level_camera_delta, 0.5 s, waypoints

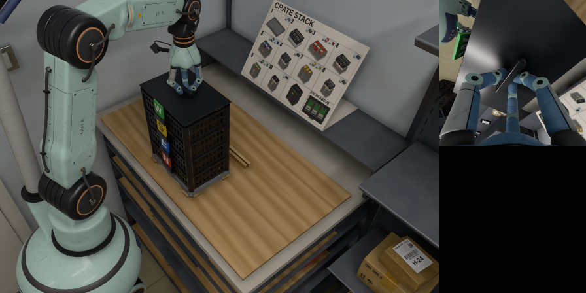R -105 743 974, -3 100 -4, 74 5 67, 8, tips 0 -19 147, 4 5 145, -10 5 144. Base. Camera 1091, 0 71 70, 100 0 0

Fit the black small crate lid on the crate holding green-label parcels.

R500493500500500500492t500517491i494484492m501494498 B500500500
